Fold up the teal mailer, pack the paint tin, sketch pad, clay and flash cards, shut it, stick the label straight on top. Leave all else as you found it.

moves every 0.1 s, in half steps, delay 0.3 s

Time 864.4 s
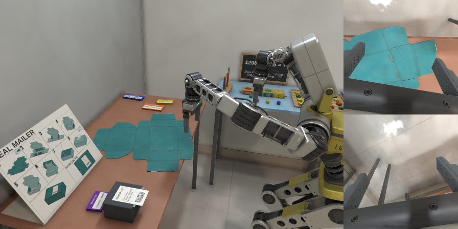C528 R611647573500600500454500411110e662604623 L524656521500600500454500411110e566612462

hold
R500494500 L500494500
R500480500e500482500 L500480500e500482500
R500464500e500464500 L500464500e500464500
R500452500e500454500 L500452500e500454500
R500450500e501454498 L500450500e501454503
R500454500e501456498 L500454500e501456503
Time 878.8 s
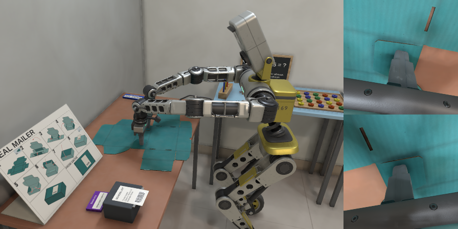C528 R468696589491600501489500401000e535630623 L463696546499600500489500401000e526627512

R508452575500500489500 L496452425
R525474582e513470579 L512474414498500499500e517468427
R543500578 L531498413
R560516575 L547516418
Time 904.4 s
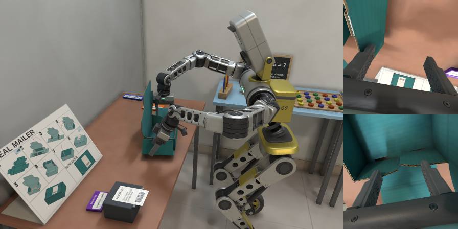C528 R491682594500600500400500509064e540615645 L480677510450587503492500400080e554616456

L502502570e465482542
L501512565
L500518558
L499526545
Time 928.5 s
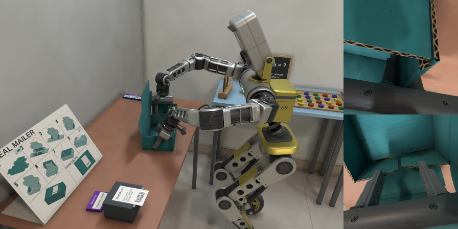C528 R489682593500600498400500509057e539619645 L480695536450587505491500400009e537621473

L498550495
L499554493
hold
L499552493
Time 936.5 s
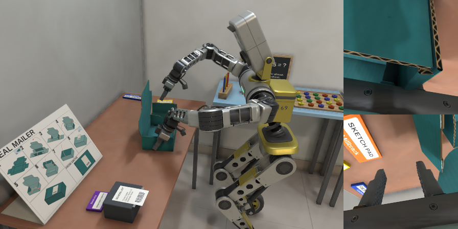C528 R487669622453588507482498402050e558612674 L480697536452588504491500400009e537622474

hold
R498500499
R497502497500500500520
R496506483
R495510465500500500512
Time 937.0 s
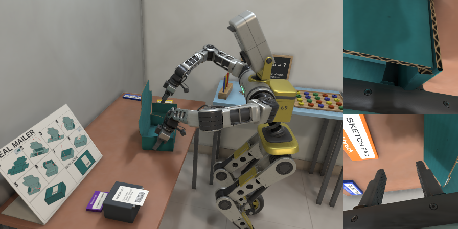C528 R487673622450587505491501400050e559614675 L480697536452588504491500400009e537622474

R496506453
R496502446
R495500438
R493502432e465490449
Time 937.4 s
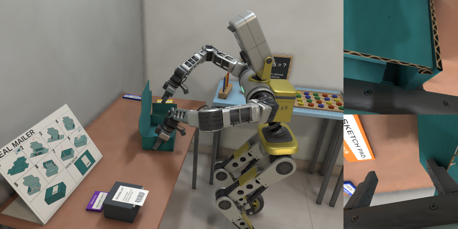C528 R486674617450586505491501400080e555614671 L480697536452588504491500400009e537622474

R494510435e467492448
R495518444
R496526453
R496528462498500499483
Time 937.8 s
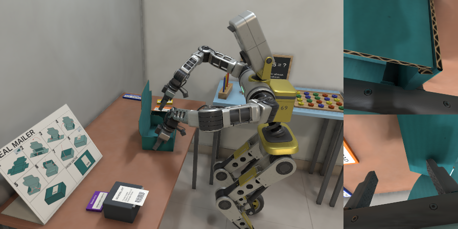C528 R485674604450586505491501400080e548612661 L480697536452588504492500400009e537622474

R498532469
R497532471500500500480
R498534480
R499534491500500500489
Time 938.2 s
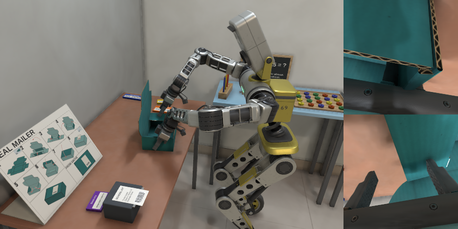C528 R484679594450587505490500400063e543615653 L480697536452588504492500400009e537622474

R500532500
R500526504
R500516506
hold
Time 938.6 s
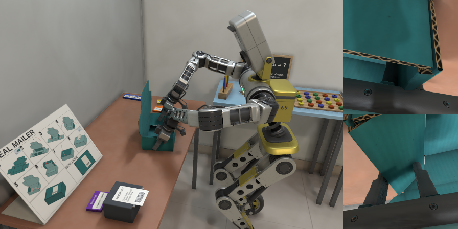C528 R484686591450586505490500400040e541618651 L480697536452588504492500400009e537622474

hold
hold
R500520506501500498491
R501536513501500498483
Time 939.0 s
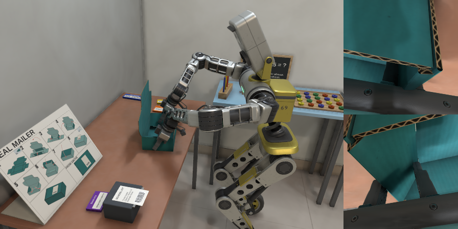C528 R484688591450586505490500400040e542619651 L480697536452588504492500400009e537622474

R500538515
R500536515503500499490
R501534513
R501530513502502496490
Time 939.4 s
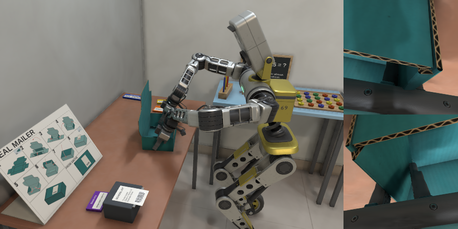C528 R484691592450586504491499400025e542621652 L480697536453588504491500400009e537622474

hold
R500526511
R500526511
R500528511
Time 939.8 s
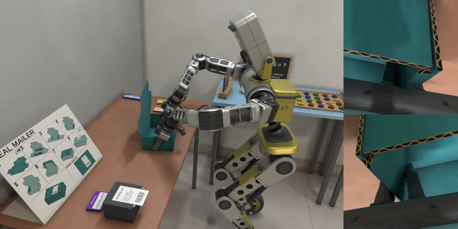C528 R484692593449586504491499400017e542622653 L480697536453588504492500400009e537622474

R500538511503500497494
R500548511
R501554509502502494500
R501560509503502493494
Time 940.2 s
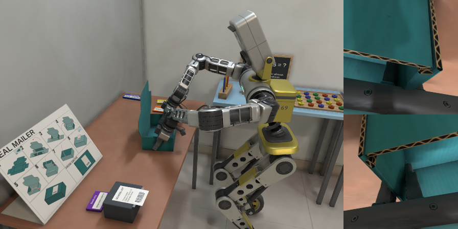C528 R484692594449586504491499400013e542622653 L480697536453588504491500400009e537622474

R501562509503502493495
R501566507
R500572506
R500578506
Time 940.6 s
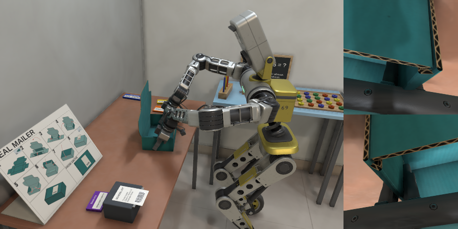C528 R484692594448585504491499400009e542622653 L480697536453588504492500400009e536622475

R496506500501500498500 L496506500501500498500
hold
hold
R498506499498500499500
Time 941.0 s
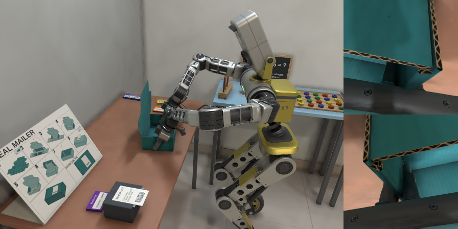C528 R484692594448585505491500400008e542622653 L480697536453588504492500400009e537622474

hold
R500506500498500499508
R502506501497500497500 L500508500
R502506501498500495500
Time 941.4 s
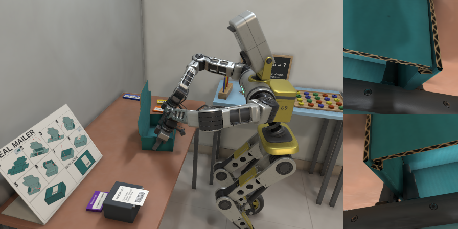C528 R484692594448585505491500400008e542622653 L480697536453588505491501400009e537622474

R501514503 L500510500
R499524502
R499520502
R499512502501500498493
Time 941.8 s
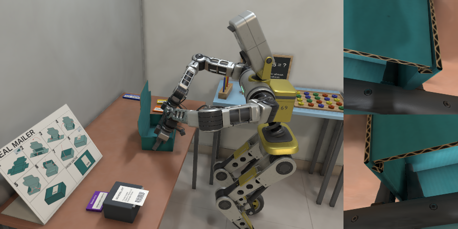C528 R484694594450586504491499400016e542623653 L480697536453588505491501400009e537622474

R499508502
R498506504
hold
hold
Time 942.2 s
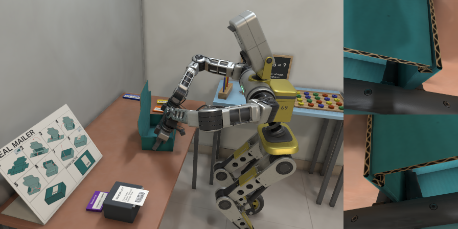C528 R484695594450587503491499400010e542623653 L480697536454589505491501400009e537622474

hold
hold
hold
hold
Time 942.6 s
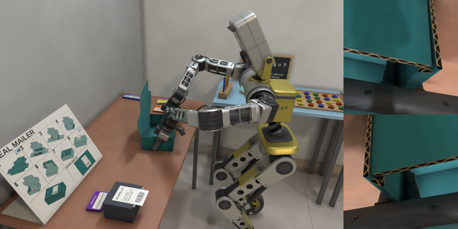C528 R484695594450587504491499400010e542623653 L480697536454589505491501400009e537622474

R498516504
R498526504
R498534504
R497502501 L497502501500500500500
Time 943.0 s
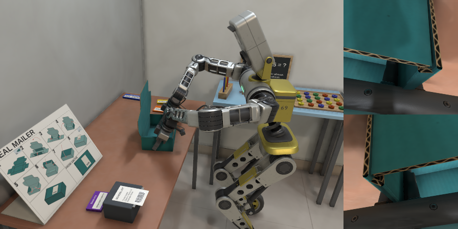C528 R484695594450587504491499400010e542623653 L480697536454589505491501400009e537622474

hold
hold
R498502499
hold
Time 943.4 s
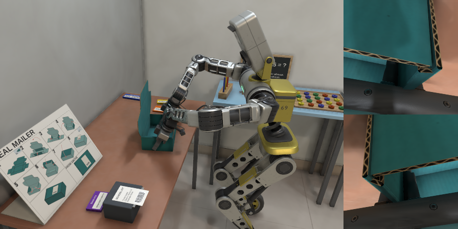C528 R484695594451587504491500400010e542623653 L479697536454589505491501400009e537622474

hold
R499514502 L500504500
R499532502500500504500 L500506500
R498538504
R501538503 L500506500
R501536503501498503496
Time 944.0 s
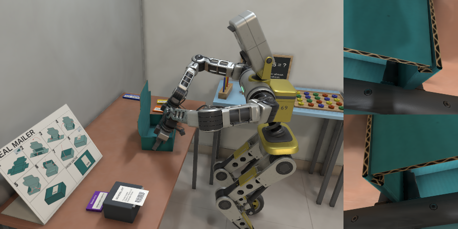C528 R484696594450587504491499400010e542624653 L480697536454589505491501400009e537622474

hold
hold
R500538504
R500544504500500504504
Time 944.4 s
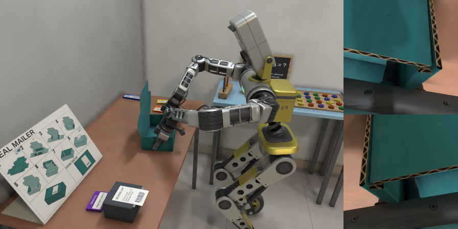C528 R484696594451587504491500400009e542624653 L480697536454589505491501400009e537622474

R500546504
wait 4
R498526504501500503513 L496502500500500504513
R496508500 L494498500499500508500
R496496500500498504500 L492494499
R493482501 L494482500500500504500
R494446500 L496446500
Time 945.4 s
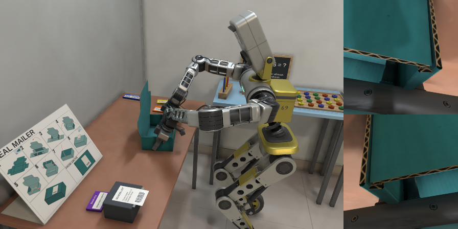C528 R484696594452587504491500400022e542624652 L479696536453588505491500400022e537622474

R500408500499500502518 L501408498500500500518e515454489
R510390506499500497500 L510394491500500496500e521446485
R520402519499500491500 L518402482499500491500e525456480
R530438547 L522436453499500491500e538474460
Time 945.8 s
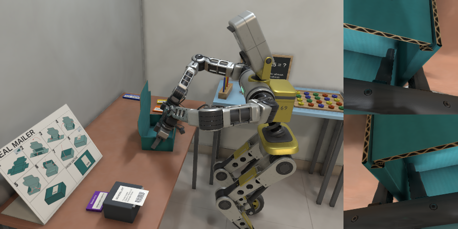C528 R484689594450586504492500400037e543619654 L478688536451587505491500400037e539617472

R533474572 L522468425
R523496555 L524486410
R509502521501500498500 L524488410
L523488408
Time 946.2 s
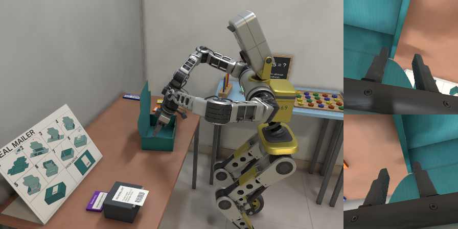C528 R489671602453588504492500400040e551612664 L482671528455589504491500400040e547611464

L522488410
L524486410
L524486410e570522457
L522486410e566522465
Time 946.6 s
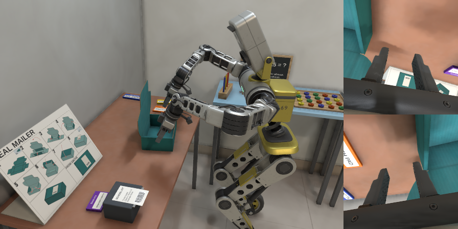C528 R491671606454589504492500400040e552612666 L487668509455589504491500400040e561616450

L522488410e564526470
L524488410
L521488418
L513492447
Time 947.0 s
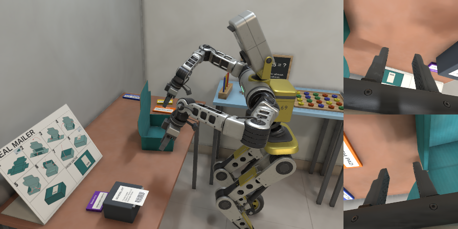C528 R491671606454589504492500400040e552612666 L492665490455589504491500400040e575621442

hold
hold
hold
hold
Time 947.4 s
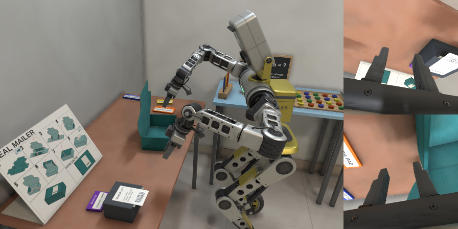C528 R491671606454589504491500400040e552612666 L496662475455589504491500400040e583625439

hold
L502500501
hold
hold
hold
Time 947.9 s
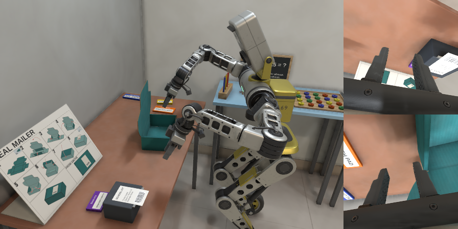C528 R491671606454589504491500400040e552612666 L496663476455589504491500400040e583625439

B500500495
B500500481
L499500502 B500500463
R501500503 B500500450
R501500503 B500500448
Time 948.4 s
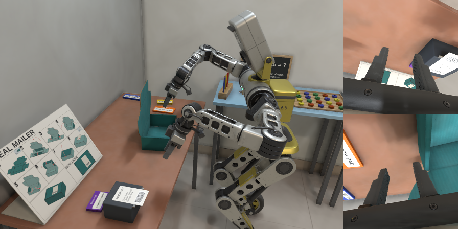C528 R492671609454589505489500401040e554612667 L494662478455589505489500401040e580625440

L499500502 B500500455
L500500500 B500500471
B503500489
R499500497 L502500496 B513500500
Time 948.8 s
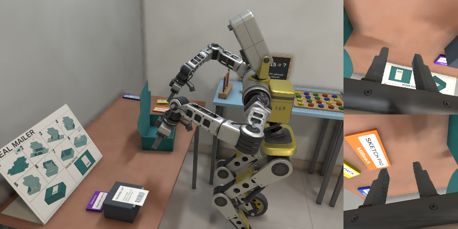C528 R499671627455589511475500403040e570612676 L482662498456589511475500403040e562625447

B528500502
B542500501
B552500500
B555500500
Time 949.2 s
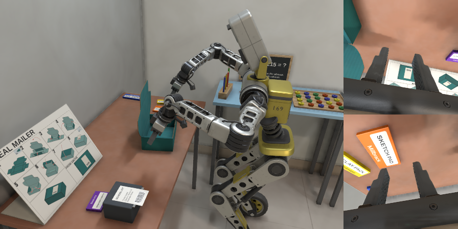C528 R495671630455588512473500404040e566612678 L476662501456589512473500404040e555625449

B551500500
B541500500
B526500500
B510500500
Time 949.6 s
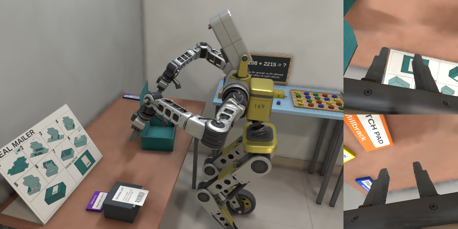C528 R473671636456589512473500404040e545612684 L454663507457589512473500404040e533625455

hold
hold
hold
hold
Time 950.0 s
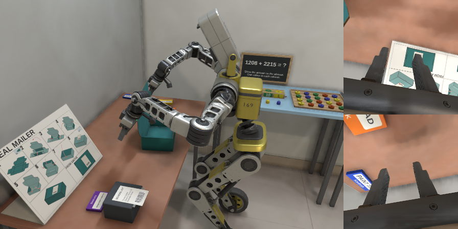C528 R467671638455589512473500404040e538612686 L448662509457589512473500404040e527625457

hold
R491502505493514501500 L490518461
R481502509486528503500 L478536422499498497500
R476504512481532503500 L475546403498496488500
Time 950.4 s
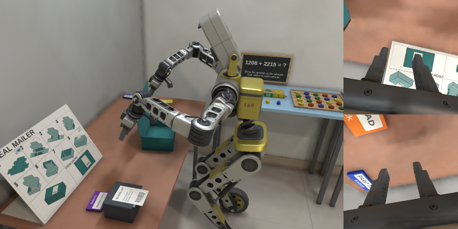C528 R467671638455589512473500404040e538612685 L448662509457589512473500404040e527625457

R475504513481532503500 L474544405497494481500
R477504514483532504500 L473542407494492478500
R478504512483532504538 L473544407494492478540
R477504514483534504500 L475544408494492478540
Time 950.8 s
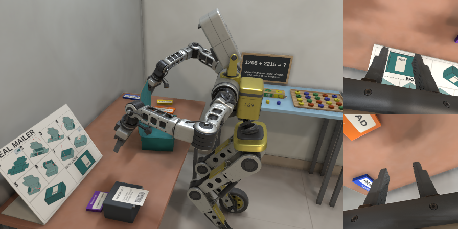C528 R463672641456589511453488413040e537614685 L443671491463592510476501403040e529627456

R479504515483534504500 L476542406494492478540e457484526
R479504515483532504500 L474542405495492481530e448484533
R479504515483532504500 L473540407495494485500
R481504514483530504500 L475540414497496490500
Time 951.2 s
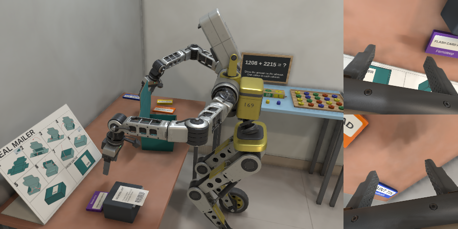C528 R458673644456589511434476429078e536616685 L437680471479598505481501402092e520625460

R484504513486526503500 L477536419
R484504517486528503500 L484526439
R482504517485530505500 L492512471
R482504518483532504500 L497502492
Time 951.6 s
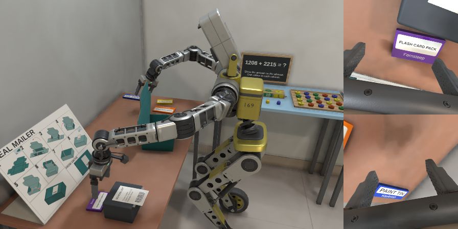C528 R454674647456589510421467449078e535618685 L432689452487599503484501401110e508626469

R482506518483532504500
R482506518483532504500
R481506520483534504500
R481506520483534504500
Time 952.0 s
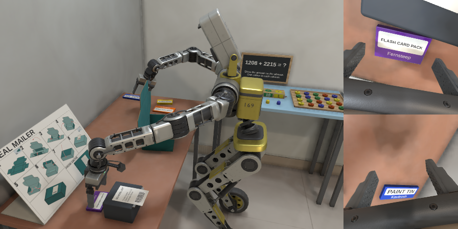C528 R450675651456589509413460473078e535620685 L431690448487599503484500401110e505628472

R483508519485532505500
R483506521485532505500
R485506522483532504500e495500496
R485508522483534504500e495500496
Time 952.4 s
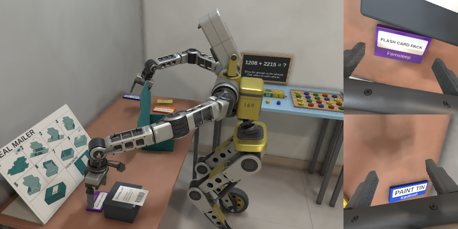C528 R446676655456589509410455500078e534623684 L430690448487599502484500401110e505628472

R485506522485534505500e496510498
R485508522483532504500e498512499
R486508524483532504500
R486508524486532503500
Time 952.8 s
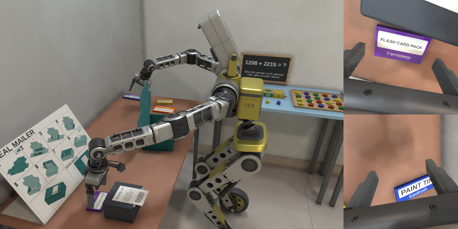C528 R443677660455589510415454528078e533624684 L431690448487599502484500401110e505627472

R488508523486534503500
R488510523483534504500
R487508525483534504500
R487508525485532505500
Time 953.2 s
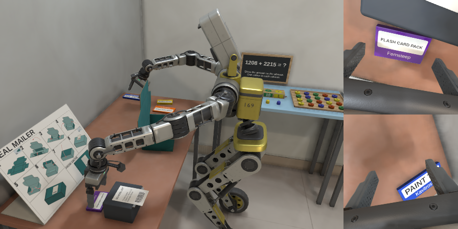C528 R440679665456589510427457553078e532626683 L431690448487599502484500401110e505628472

R489508526485532505500
R491508527485534505500
R491508527485534505500
R489510526485532505500
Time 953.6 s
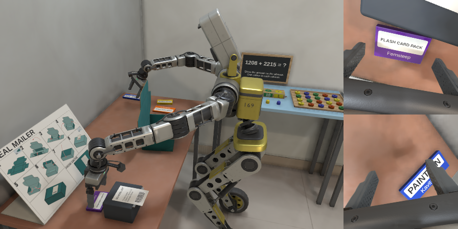C528 R437681670455589510444463574078e532628682 L431690448487599502484500401110e505628472

R491510527485532505500
R493510527485534505500
R493510527485534505500
R493510527485534505500
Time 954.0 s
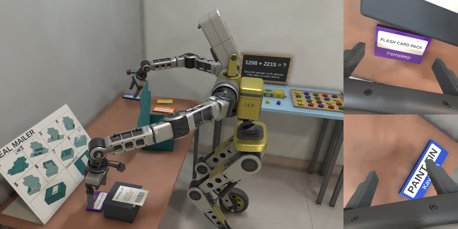C528 R435683676455589511465471589078e531630682 L431690448487599502484500401110e505628472

R493510527485534505500
R495510528484534507500
R497512529486532507500
R498512532487532505500
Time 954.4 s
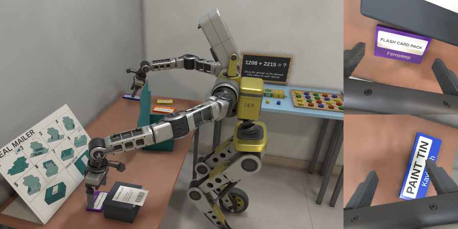C528 R434685682455588513490481598078e530632681 L431690448487599502484500401110e505628472

R497512529485534505500
R497512529485534505500
R499510530487534505500
R499508523490526504500
